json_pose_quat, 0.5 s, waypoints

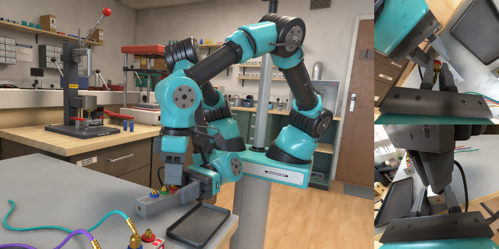R 694 -10 23, 96 -24 -12, -25 -97 0, 35. L 704 -19 59, 0 0 -100, 89 45 0, 16. Camera 1176 273 268, -86 -48 -15, -50 87 6
{"right": {"position": [0.694, -0.010, 0.023], "rotation": [0.082, 0.743, -0.093, 0.658], "gripper": 0.035}, "left": {"position": [0.704, -0.019, 0.059], "rotation": [0.001, 0.526, 0.851, 0.002], "gripper": 0.016}}

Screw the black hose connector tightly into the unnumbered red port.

{"right": {"rotation": [0.082, 0.742, -0.093, 0.659], "gripper": 0.000}, "left": {"position": [0.703, -0.019, 0.059], "rotation": [0.002, 0.872, 0.489, 0.001], "gripper": 0.009}}
